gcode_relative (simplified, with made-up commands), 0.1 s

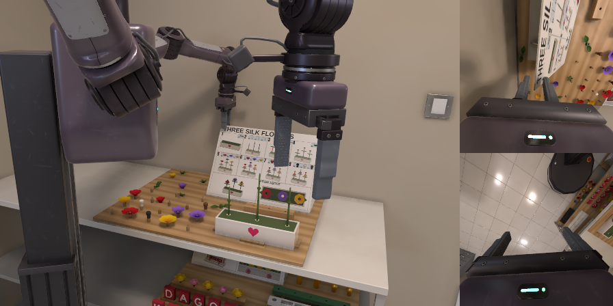R 290 -437 458, 0 0 -100, 0 100 0, 110. L 473 625 279, 0 0 -100, -59 -81 0, 27. Base. Camera 75 -857 622, 26 92 -29, 96 -26 3

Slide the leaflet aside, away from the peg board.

T2 G91 G1 X0.2 Y0.4 Z-0.1 A0.0 B0.0 C0.0 S24.1
